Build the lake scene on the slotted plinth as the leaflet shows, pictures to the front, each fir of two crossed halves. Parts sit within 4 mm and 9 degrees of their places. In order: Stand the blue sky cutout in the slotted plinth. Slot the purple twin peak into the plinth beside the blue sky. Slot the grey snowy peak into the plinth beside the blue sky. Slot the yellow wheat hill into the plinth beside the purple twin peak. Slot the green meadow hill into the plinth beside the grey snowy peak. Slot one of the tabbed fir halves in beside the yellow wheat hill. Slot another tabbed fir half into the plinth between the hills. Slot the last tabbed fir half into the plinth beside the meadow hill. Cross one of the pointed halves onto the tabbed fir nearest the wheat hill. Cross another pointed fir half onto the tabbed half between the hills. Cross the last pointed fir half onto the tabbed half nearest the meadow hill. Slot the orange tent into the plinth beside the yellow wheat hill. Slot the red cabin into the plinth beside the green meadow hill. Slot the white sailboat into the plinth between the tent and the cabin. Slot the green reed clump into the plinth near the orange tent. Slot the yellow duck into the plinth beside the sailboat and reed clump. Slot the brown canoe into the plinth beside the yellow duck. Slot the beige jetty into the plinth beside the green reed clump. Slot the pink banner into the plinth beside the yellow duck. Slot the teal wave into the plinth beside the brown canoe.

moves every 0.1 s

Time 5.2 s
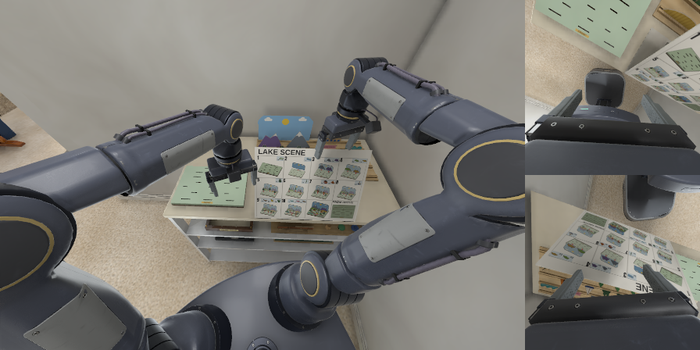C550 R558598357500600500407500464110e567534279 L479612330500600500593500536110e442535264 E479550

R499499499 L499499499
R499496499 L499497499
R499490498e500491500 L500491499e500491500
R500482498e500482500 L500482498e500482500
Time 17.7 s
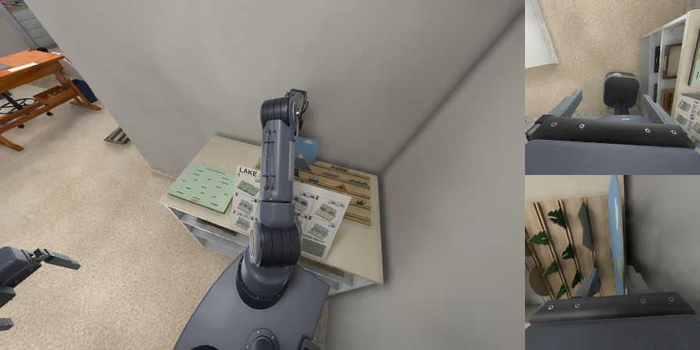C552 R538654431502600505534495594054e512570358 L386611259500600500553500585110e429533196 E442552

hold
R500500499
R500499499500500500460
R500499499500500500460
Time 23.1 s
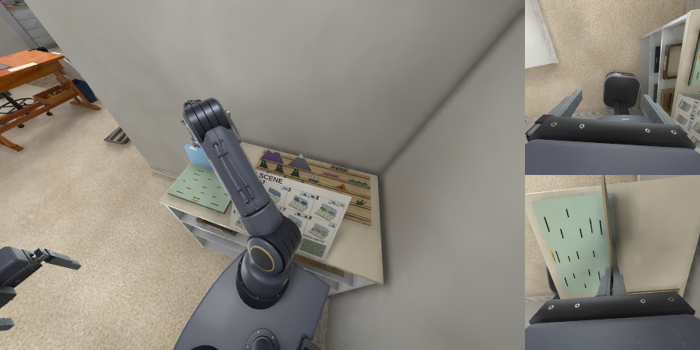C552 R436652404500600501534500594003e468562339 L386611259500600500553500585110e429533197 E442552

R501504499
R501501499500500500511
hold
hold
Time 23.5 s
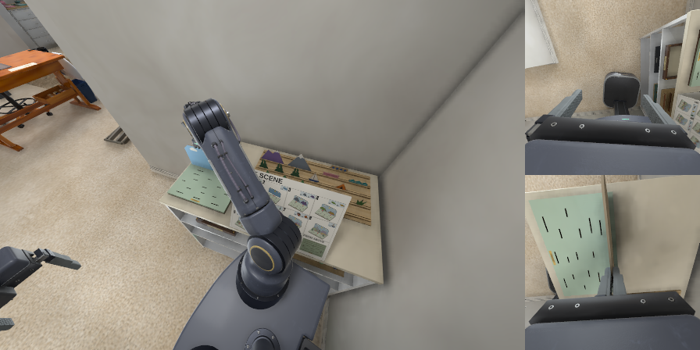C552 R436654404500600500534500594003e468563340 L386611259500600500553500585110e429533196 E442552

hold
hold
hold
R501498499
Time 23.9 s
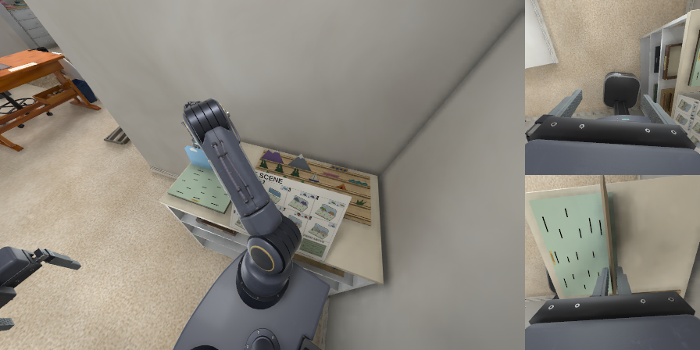C552 R436653404500600500534500594014e468563340 L386611259500600500553500585110e429533197 E442552

R501493499
R501486499
R500480498
R501478499
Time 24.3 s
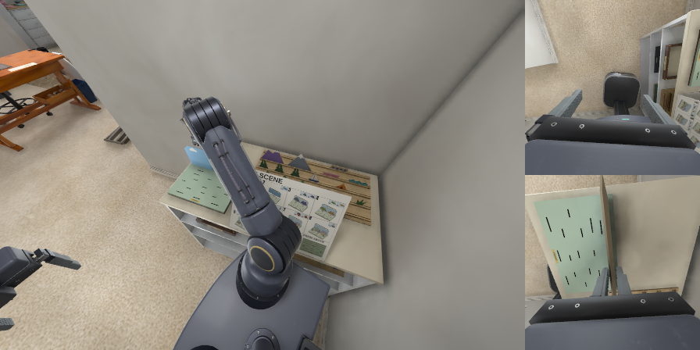C552 R436648404500600501534500594014e469561339 L386611259500600500553500585110e429533197 E442552

R507482500
R515487501
R527494502
R538497504
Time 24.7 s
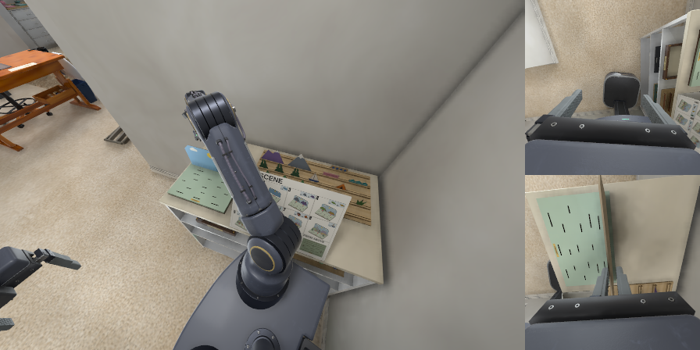C552 R442643405500600501534499594014e473557338 L386612259500600500553500585110e429533197 E442552

R546500504
R552502505
R552503505
R554504505500500500517
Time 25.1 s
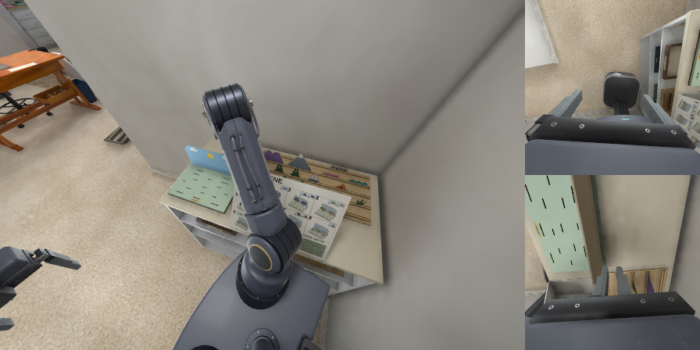C552 R463644408500600501534500594014e483553339 L386611259500600500553500585110e429533197 E442552

R552506505
R551509504
R551512504
R550513504
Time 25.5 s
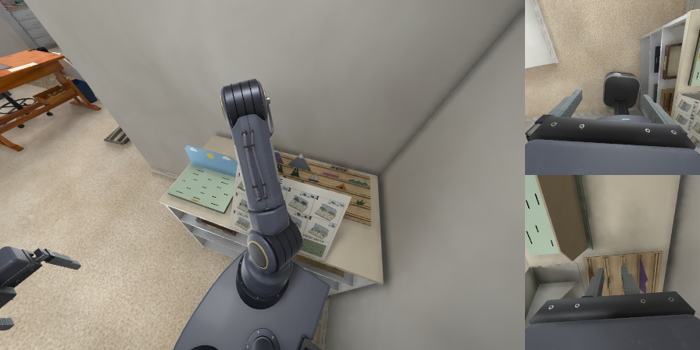C552 R485648410499600501534500594031e492552341 L386611259500600500553500585110e429533197 E442552

R550514503
R546512503
R542511503
R536509503
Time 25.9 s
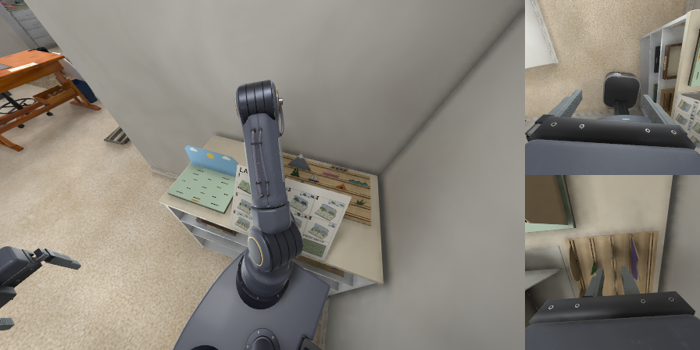C552 R505654412500600500534500594031e499554345 L386611259500600500553500585110e429533197 E442552

R528507502
R524505501
R516503501
R510502500
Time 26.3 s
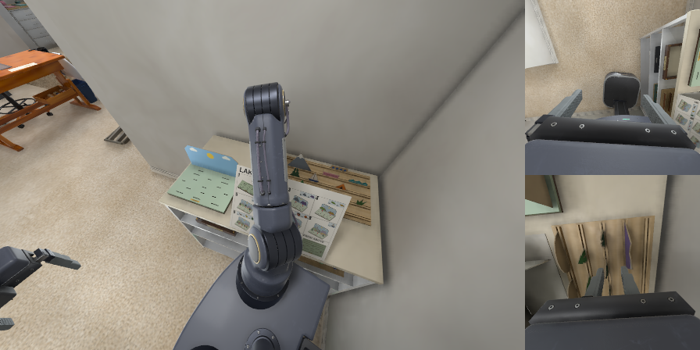C552 R515657413500600501534500594031e502556348 L386611259500600500553500585110e429533197 E442552

R505501499
hold
hold
hold
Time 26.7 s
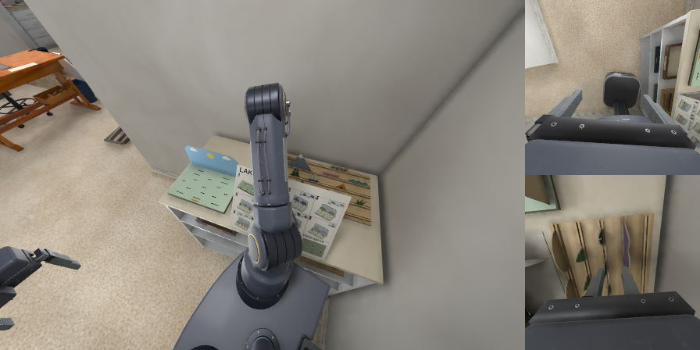C552 R516658413500600501534499594031e503557348 L386611259500600500553500585110e429533197 E442552

R502501505
R505504511
R507508517
R509511520500500500500
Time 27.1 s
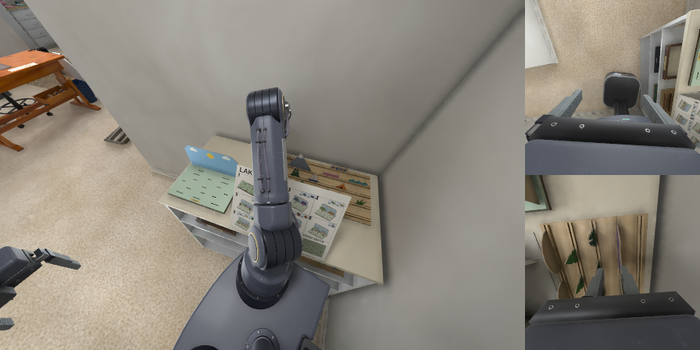C552 R519660419500600500534500594031e503561352 L386611259500600500553500585110e429533197 E442552

R507515514
R503517506500500500500
R501513502
R501508500
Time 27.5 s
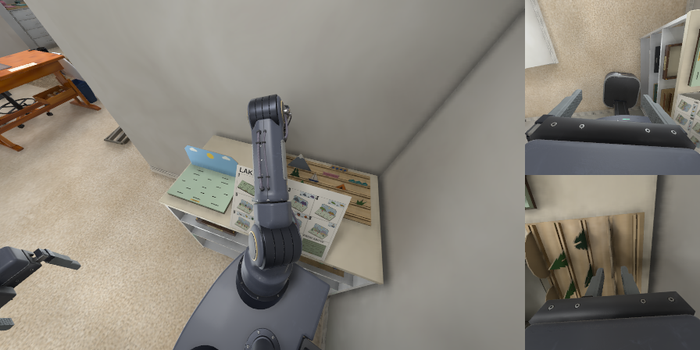C552 R520667423500600500534500594031e504568357 L386611259500600500553500585110e429533196 E442552

R501504498
R500501498
hold
R500499499500500500470
hold
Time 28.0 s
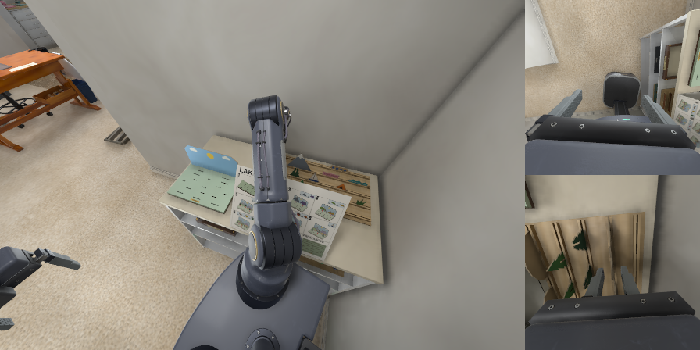C552 R520668423500600500534500594031e504569357 L386611259500600500553500585110e429533197 E442552

hold
hold
hold
hold
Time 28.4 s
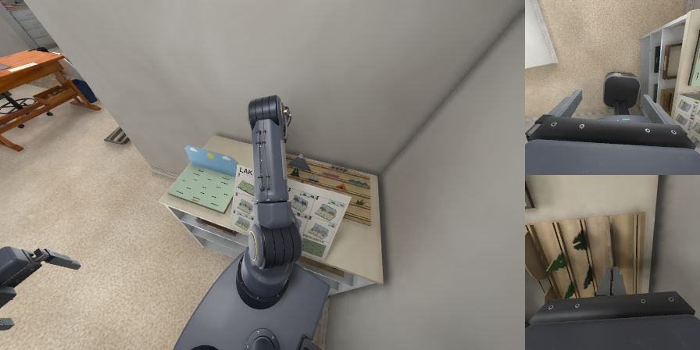C552 R520668423500600500534500594002e504569357 L386611259500600500553500585110e429533197 E442552

R500497499
R500491499
R500484498
R498476495
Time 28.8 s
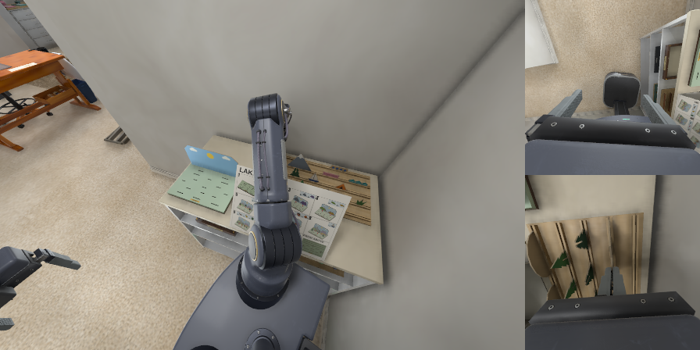C552 R520664422500600500534500594002e504567356 L386611259500600500553500585110e429533196 E442552

R493469491
R486462484
R481460477
R477460472
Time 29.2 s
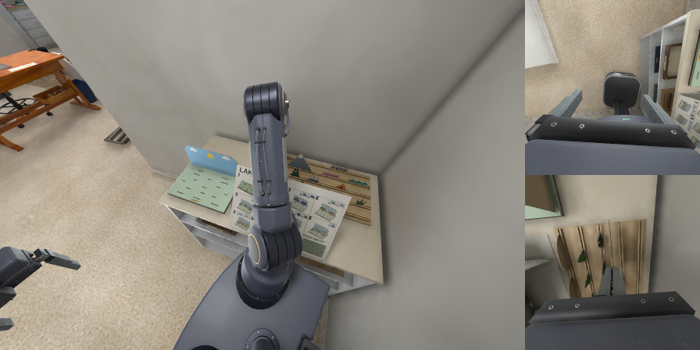C552 R513648415500600500534500594002e502556347 L386611259500600500553500585110e429533197 E442552

R475462469e503468466
R472464468
R470466467
R468469466
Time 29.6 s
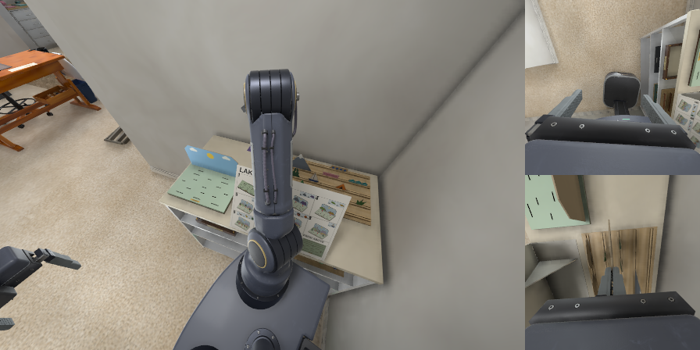C552 R501633402500600500534500594002e504543332 L386612259500600500553500585110e429533197 E442552

R466471467
R462474468
R459479471
R456486476
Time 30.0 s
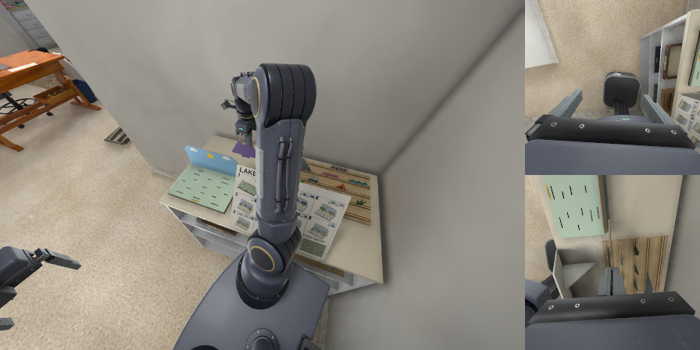C552 R484623389500600500534500594002e509536321 L386612259500600500553500585110e429533197 E442552

R454493481
R454505489
R457517497
R465531503
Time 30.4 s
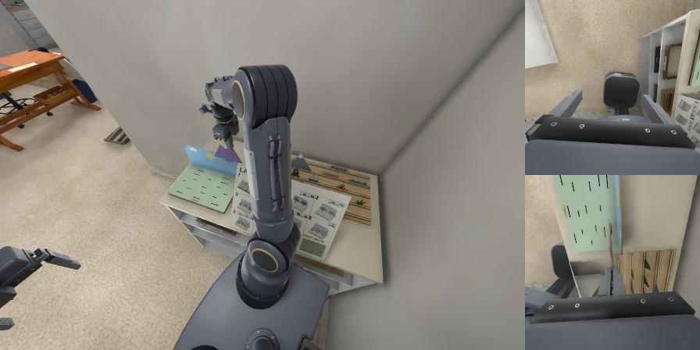C552 R465627386500600500534500594002e501537322 L386612259500600500553500585110e429533197 E442552

R473541506
R482547506
R489548505
R494544503
